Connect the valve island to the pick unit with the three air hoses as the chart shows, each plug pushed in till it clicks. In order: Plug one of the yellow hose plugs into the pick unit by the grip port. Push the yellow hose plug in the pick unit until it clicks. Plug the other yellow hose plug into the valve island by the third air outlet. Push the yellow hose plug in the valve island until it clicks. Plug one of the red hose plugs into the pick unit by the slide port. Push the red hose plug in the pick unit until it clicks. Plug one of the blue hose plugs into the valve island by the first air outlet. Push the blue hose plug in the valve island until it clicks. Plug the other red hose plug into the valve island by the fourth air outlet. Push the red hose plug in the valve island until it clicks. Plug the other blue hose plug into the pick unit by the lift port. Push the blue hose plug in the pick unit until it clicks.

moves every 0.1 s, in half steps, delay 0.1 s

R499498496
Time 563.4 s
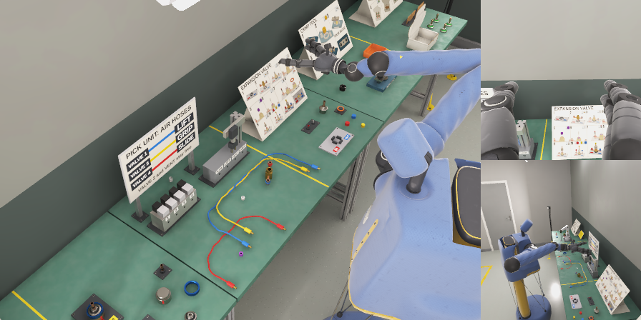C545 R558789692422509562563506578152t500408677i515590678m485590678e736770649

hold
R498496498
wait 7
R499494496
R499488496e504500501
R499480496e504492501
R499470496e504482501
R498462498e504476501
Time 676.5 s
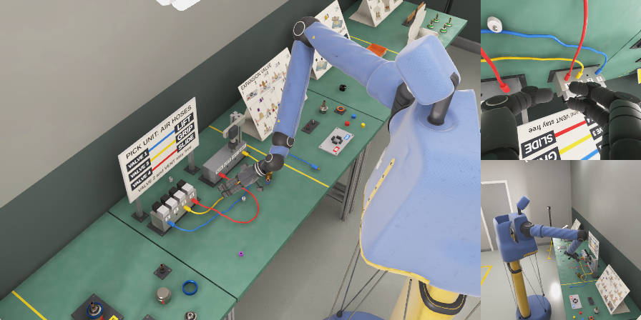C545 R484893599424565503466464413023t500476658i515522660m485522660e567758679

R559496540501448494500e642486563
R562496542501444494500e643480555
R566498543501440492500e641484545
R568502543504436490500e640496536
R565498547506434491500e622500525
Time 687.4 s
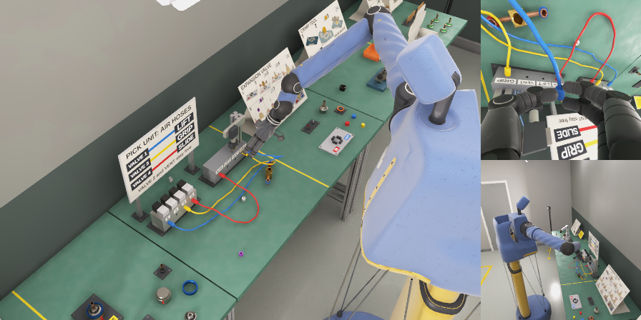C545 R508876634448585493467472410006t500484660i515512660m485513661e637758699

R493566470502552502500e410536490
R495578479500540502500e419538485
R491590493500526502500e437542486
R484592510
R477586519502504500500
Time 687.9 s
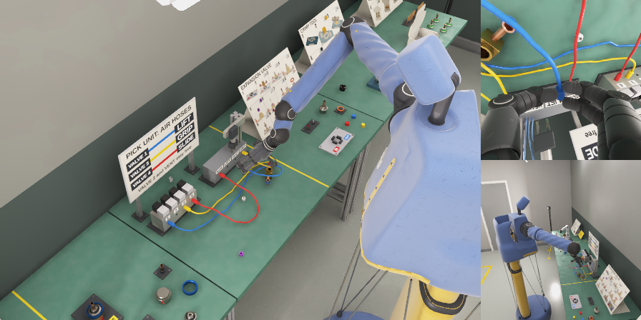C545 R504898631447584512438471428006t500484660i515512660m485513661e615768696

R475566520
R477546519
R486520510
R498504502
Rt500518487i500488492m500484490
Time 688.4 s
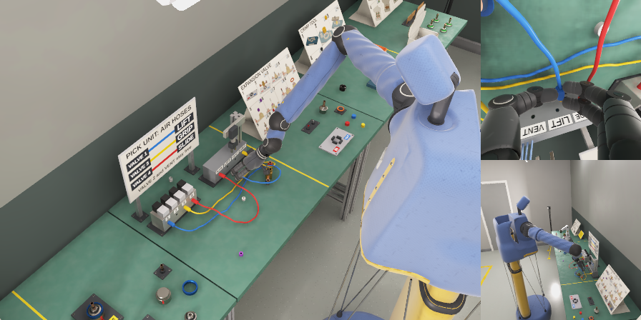C545 R498912636447584513437471428006t500484660i515512660m485513661e608775693

Rt500515490i500490495m500487493
Rt500514490i500491495
hold
R501498496
R499498496
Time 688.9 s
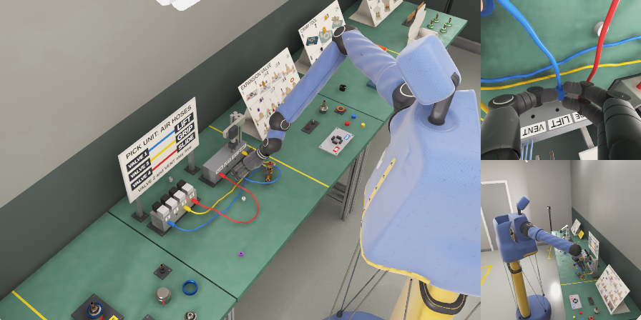C545 R498912636447584513437471428006t500484660i515512660m485513661e608775693

hold
hold
hold
R500482500495498493500e498484502
R499470506490496486500e499472504
R500466514490496486500t500515490i500490494e507468507
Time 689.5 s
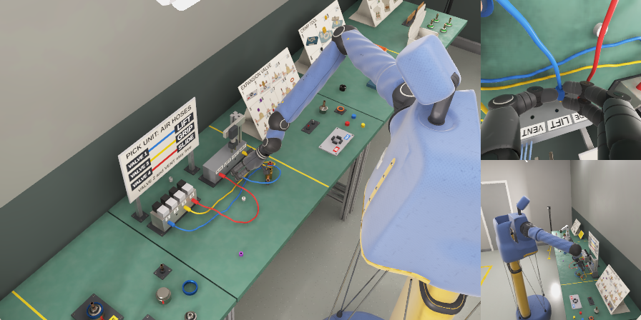C545 R498911635449585511437471428006t500484660i515512660m485513661e608774693

R499468522492498489500t500517488i500489493m500485491
R494476527m500486492
R490486527497502495500
R489496520t500514490i500491494m500487493
R486504512502500500500
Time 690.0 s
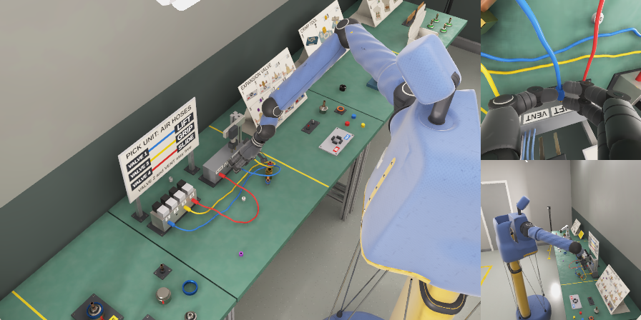C545 R497905641456590504436472429006t500484660i515512660m485513661e609768695

R488514502505500505500
R490522496507500507500
R493524495507500509500t500515490i500490494
R495520493507500509500
R497510495505500507500t500517488i500489493m500485491
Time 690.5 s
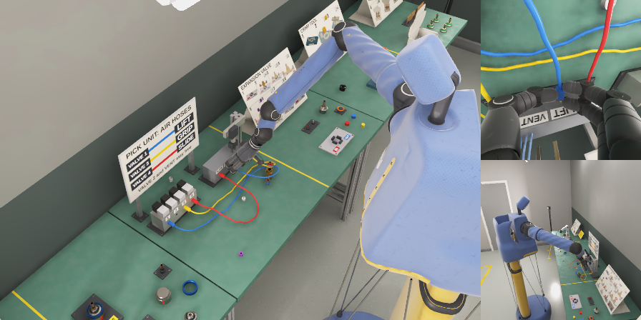C545 R493910643452588508437472428006t500484660i515512660m485513661e607772694

R498502498m500486492
R495496503t500514490i500491494m500488493
R493496505
R495498503
R500500502
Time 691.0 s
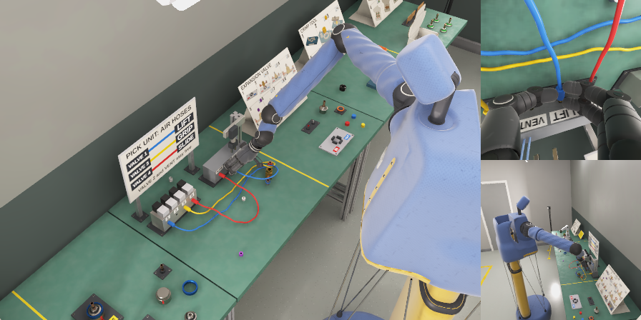C545 R491912644450586509438471427006t500484659i515512660m485513661e607773693

R498502500
R496502497
R494498497t500516489i500489493m500486492e490498498
R492494497t500518488i500488493m500485492
R494492499t500519487i500486492m500483491
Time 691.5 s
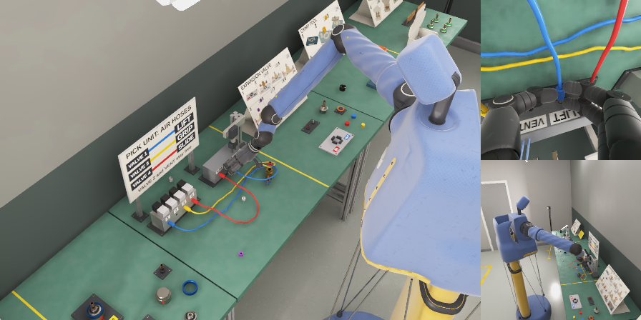C545 R491912644450586509438471427006t500484659i515512660m485514660e606773693

R498492502
R497494504
R497498504
R496500501
R494500499
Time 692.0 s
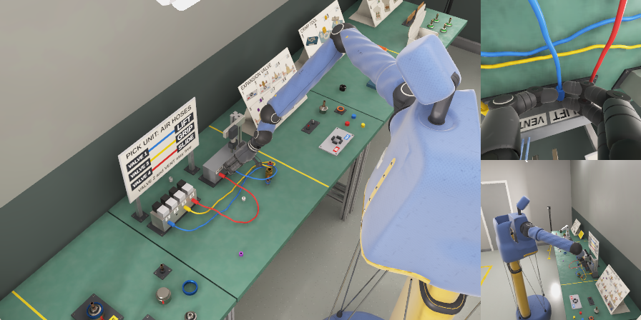C545 R490912644450586509438471427006t500484659i515512660m485513661e606773693

R492498501
R491496503
R489496504
R491496503
hold
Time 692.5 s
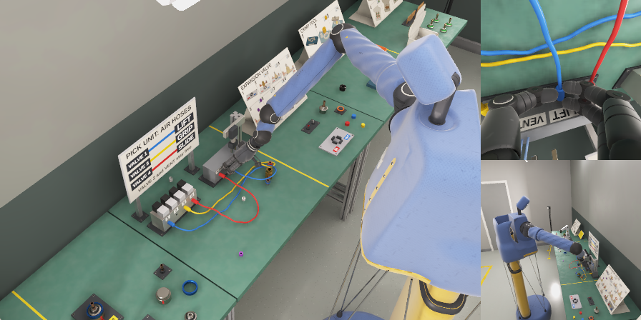C545 R490912645450586509438472427006t500484659i515512660m485513660e605773693

hold
R496498499t500510494i500493496m500491496
R498498498t500501500i500499500m500499500
Rt500498500i500502500m500501500
Rt500497500i500503500m500503500
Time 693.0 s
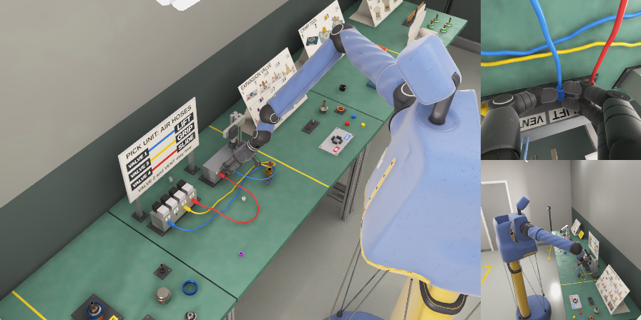C545 R489912645450586509438471427007t500483660i515512661m485513661e605773693

Rt500496500i500505500m500505500
R503496496502502502500t500495500i500507500m500506500
R509498493506516515500i500505500m500504500
R516498490512530528500t500499499
R518498489515536533500e503542492
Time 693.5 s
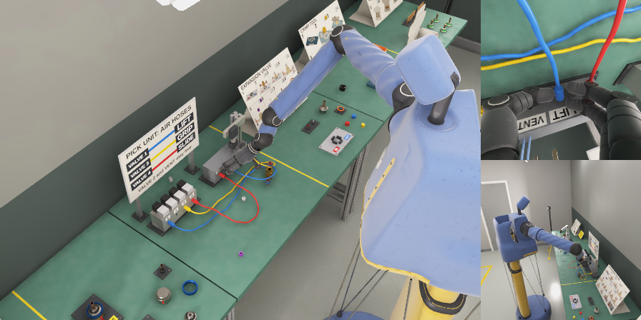C545 R490912645445582516434469431019t500478659i515519660m485519661e606775693

R516498490519536533500t500502500e484548485
R514500490520534529500e469548481
R514502490516528525500t500501500e445536475
R511500492517524521500e424524470
R509498495512518514500
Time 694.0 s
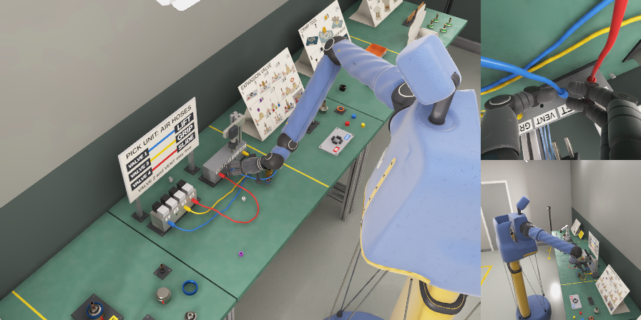C545 R493912643435562544425460447017t500479659i515519660m485519661e600785689

hold
hold
R502496498
Rt500502500i500497500m500497500
R500498498502500500500t500505500i500494500m500494500
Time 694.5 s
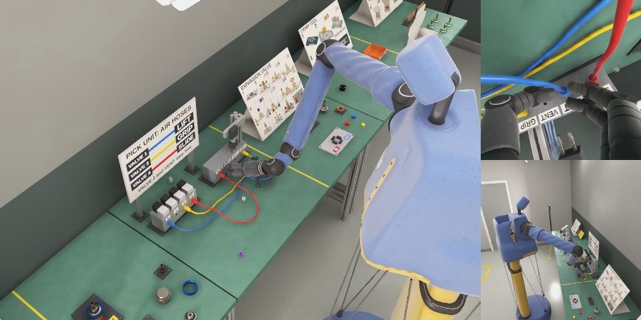C545 R494912643435558550424458450017t500480659i515519660m485519661e593787686

R500498500e504512499
R500496500502500500500t500504500i500494500m500494500e514516500
R500496500t500503500i500494500m500494500e516518501
Rt500503500i500494500m500494500e514512502
Rt500504500i500495500m500495500
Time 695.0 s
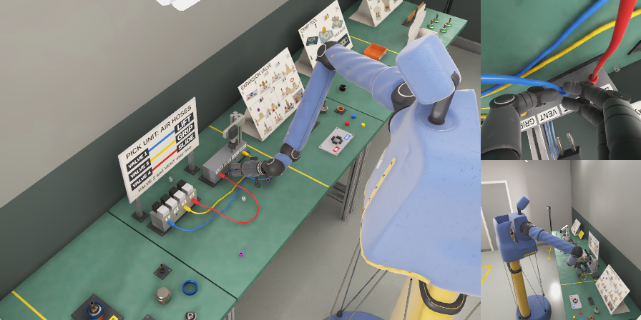C545 R493912644436557551424459450003t500485659i515511661m485511661e594789686

R500496498t500504499i500494499m500494499
R500496500t500505499i500494499m500494499
R498496502t500502499i500494499
R493496503t500506496i500494496m500496497
R491496505t500513491i500488492m500492494
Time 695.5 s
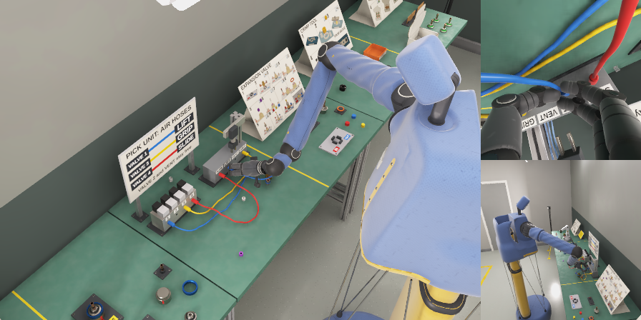C545 R493912644435557550424459450000t500487659i515507661m485503660e595789686

R489496508t500519488i500484490m500488492
R484496510t500516491i500486493m500491495
R480496511t500513493i500488494m500495497
R480496513t500511495i500490496m500498499
R484498510t500509496i500492497m500499500
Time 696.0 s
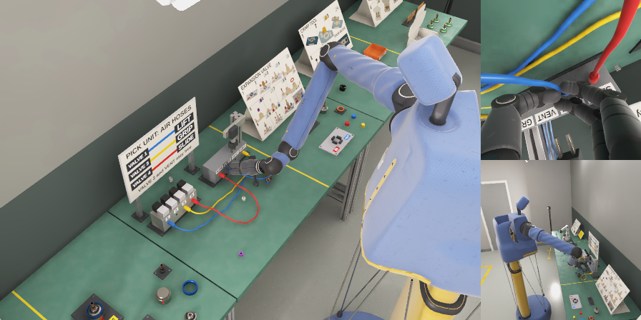C545 R491912645436558550424459449000t500488657i515507659m485499657e596790686

Rt500507498i500493498m500501501
Rt500505499i500496499m500503501
R491498505t500504500i500496500
R500496500m500502501
R507498495
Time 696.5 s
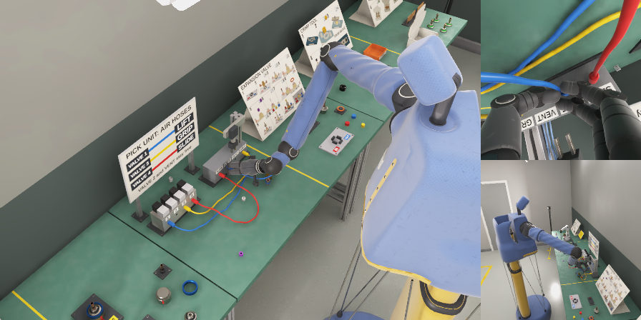C545 R491912645436558550424459449000t500488658i515507659m485502658e596790686

R512498490
R511498492
Rt500504498i500495498
Rt500505497i500494497m500499500
Rm500498499
Rt500506496
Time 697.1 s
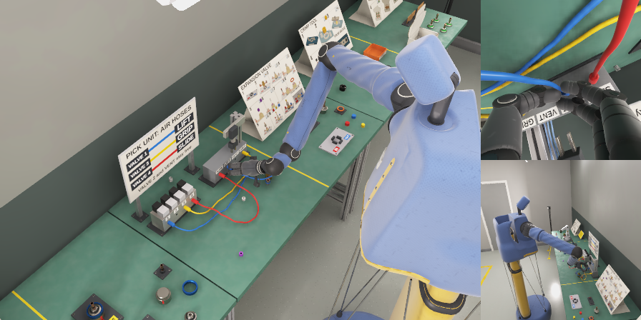C545 R492912645435557550424459450000t500489659i515508661m485502659e595790686

R503498496t500501497i500499497m500504500
R500498498t500489500i500512499m500518502
Rt500479501i500522499m500524501
R503496496t500477501i500524500m500526501
R503494496t500485500i500516500
R503492496t500494499i500507500
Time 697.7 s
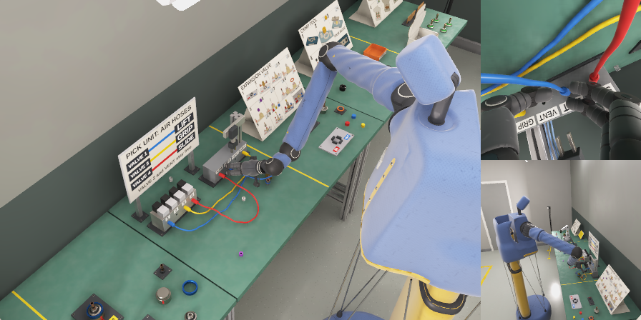C545 R492912645435557550424459450031t500471660i515526660m485523660e595790686

R509476491m500504500
R519456483498498500500e520476513
R528444476495492495500
R534442475494488489500
R541442474492484485500
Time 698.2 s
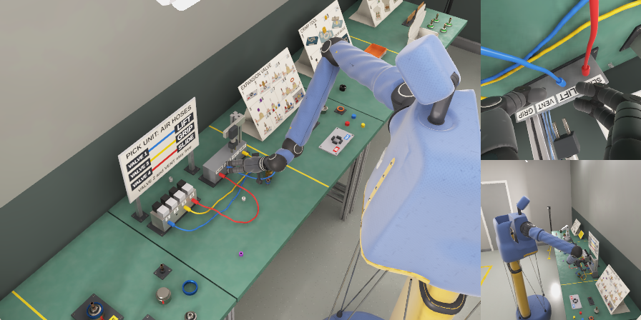C545 R496904642435559548425459448045t500465659i515533660m485533660e601785689

R539444474490482484500
R536448475491482482500
R534454475491484480500
R536456475491484480500
R541450470489482478500
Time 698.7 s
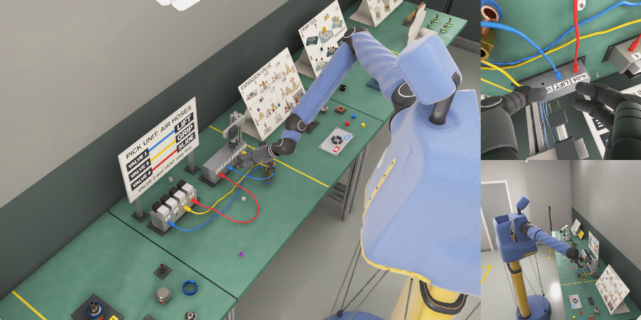C545 R505890635438571533428466440045t500465659i515533660m485533660e620777695

R550438463490478474500
R557436462490478472500
R550444467494482477500
R536458475497488483500
R518478487500496490500
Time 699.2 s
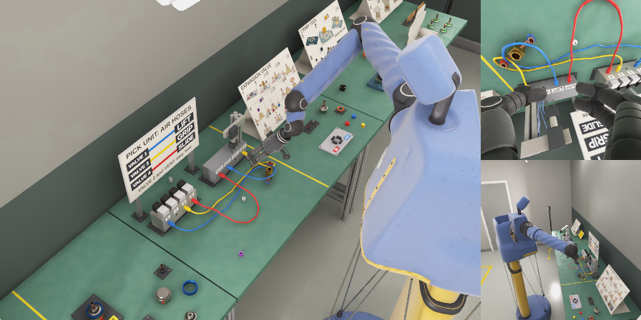C545 R519876626449584516435474429045t500465659i515533660m485533660e626767697

hold
hold
R500498498500500498500
hold
R503496496
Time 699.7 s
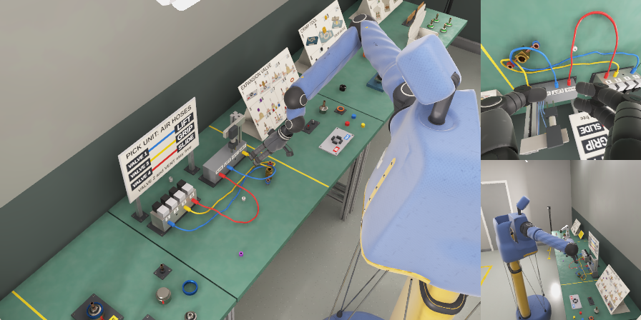C545 R521874624452587515435477427045t500465659i515533660m485533660e624766697

hold
hold
hold
hold
hold
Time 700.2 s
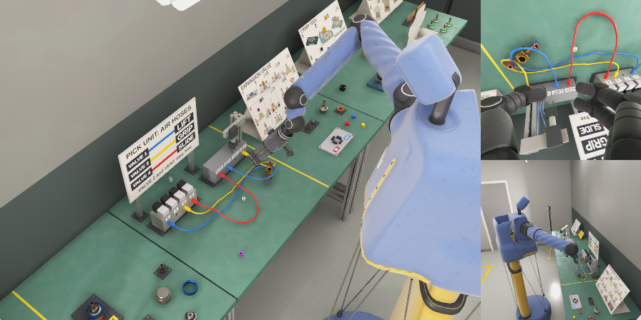C545 R521874624452587515435477427045t500465659i515533660m485533660e624766697

hold
hold
hold
hold
hold
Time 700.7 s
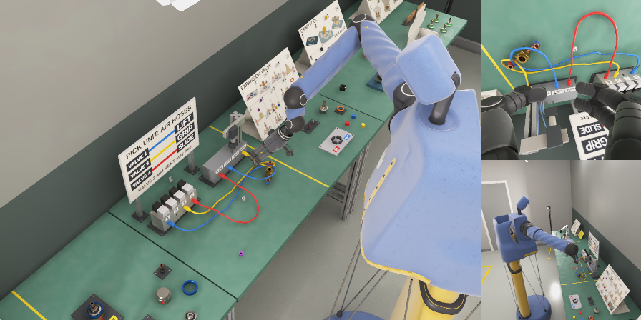C545 R521874624452587515435477427045t500465659i515533660m485533660e624766697

done
